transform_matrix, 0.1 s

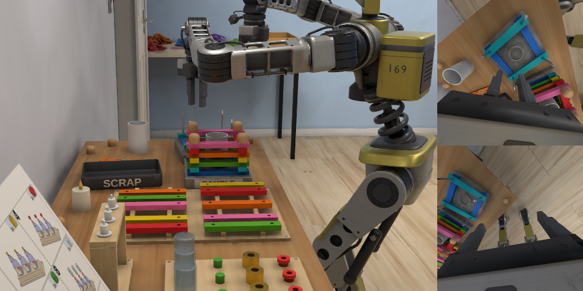R 402 -30 243, 0 0 -100, 0 -100 0, 110. L 468 193 156, 0 0 -100, -99 17 0, 32. Base. Camera -416 1614 509, 48 -83 -28, -87 -50 1
right matrix: 1.000 -0.001 -0.001 0.402 -0.001 -1.000 0.000 -0.030 -0.001 0.000 -1.000 0.243; gripper: 0.110
left matrix: -0.165 -0.986 0.002 0.468 -0.986 0.165 -0.001 0.193 0.001 -0.003 -1.000 0.156; gripper: 0.032
base: 0.000 0.000 0.000

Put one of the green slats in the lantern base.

right matrix: 1.000 0.000 0.000 0.402 0.000 -1.000 0.000 -0.030 0.000 0.000 -1.000 0.243
left matrix: 0.000 -1.000 0.003 0.459 -1.000 0.000 -0.001 0.221 0.001 -0.003 -1.000 0.163
